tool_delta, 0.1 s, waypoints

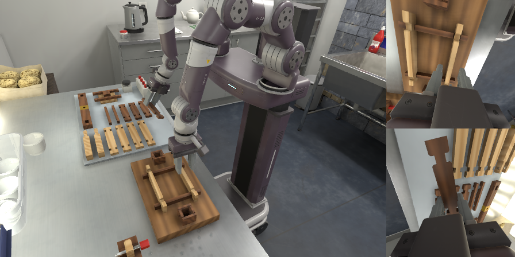R -184 580 1008, -45 88 -14, -68 -44 -59, 31. L -6 573 581, 1 100 -1, 90 0 43, 36. Base. Camera 673, 2 58 81, 100 -4 0

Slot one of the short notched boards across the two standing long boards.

R560548489464505490469 L531491461499500488500 B500500500
